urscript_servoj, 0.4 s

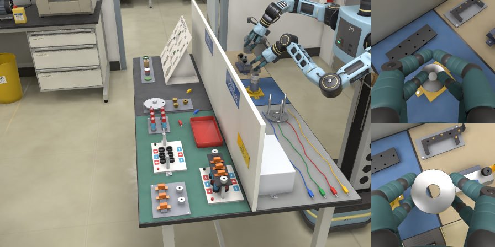R joints 87 71 -80 123 -116 87 -18, 503 -310 203, 47 -19 -86, -36 -93 0, 42, tips 19 -29 131, 19 29 131, -19 31 130, -19 -31 130. L joints 53 6 -59 99 -152 77 -59, 526 -124 164, 56 -45 -70, -64 -77 -1, 0, tips 19 6 130, 19 -7 131, -19 -14 132, -19 14 131. Torso joints 721. Base. Camera 1157 1644 980, -12 -84 -53, -99 16 -2
servoj([1.5228, 1.2401, -1.3937, 2.1421, -2.0273, 1.5262, -0.3219]) # right
rq_move(160) # right
set_thumb([0.019, -0.029, 0.131]) # right
set_index([0.019, 0.029, 0.131]) # right
set_middle([-0.019, 0.031, 0.130]) # right
set_ring([-0.019, -0.031, 0.130]) # right
servoj([0.9166, 0.1041, -1.0368, 1.7240, -2.6567, 1.3404, -1.0375]) # left
rq_move(255) # left
set_thumb([0.019, 0.006, 0.130]) # left
set_index([0.019, -0.007, 0.131]) # left
set_middle([-0.019, -0.014, 0.132]) # left
set_ring([-0.019, 0.014, 0.131]) # left
set_torso([0.721])
set_base([0.000, 0.000, 0.0000])

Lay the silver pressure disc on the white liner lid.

servoj([1.5243, 1.2410, -1.3921, 2.1440, -2.0252, 1.5279, -0.3218]) # right
rq_move(194) # right
set_thumb([0.019, -0.017, 0.128]) # right
set_index([0.020, 0.007, 0.125]) # right
set_middle([-0.018, 0.004, 0.121]) # right
set_ring([-0.018, -0.004, 0.121]) # right
servoj([0.9122, 0.0950, -1.0482, 1.7061, -2.6588, 1.3115, -1.0458]) # left
set_thumb([0.019, 0.004, 0.130]) # left
set_index([0.019, -0.004, 0.129]) # left
set_middle([-0.019, -0.007, 0.128]) # left
set_ring([-0.019, 0.007, 0.129]) # left
set_base([0.000, 0.000, 0.0002])
